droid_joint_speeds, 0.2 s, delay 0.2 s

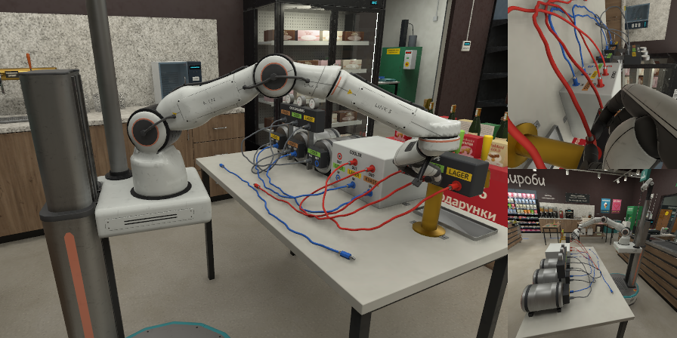R joints 27 61 54 -93 -86 35, 848 -162 990, 73 15 -67, -19 98 0, 2, tips 24 50 154, 26 82 157, 9 64 89, -14 61 79, -32 60 72. Torso joints 591. Base. Camera 44 -959 1362, 28 91 -32, 95 -30 -1

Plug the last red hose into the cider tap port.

[0.00, 0.02, -0.03, 0.00, -0.01, 0.02, 1.00, 0.000, 0.000, 0.000, 0.000, 0.000, 0.000, 0.000, 0.000, 0.000, 0.000, 0.000, 0.000, 0.000, 0.000, 0.000, 0.000, 0.000, 0.000, 0.00]
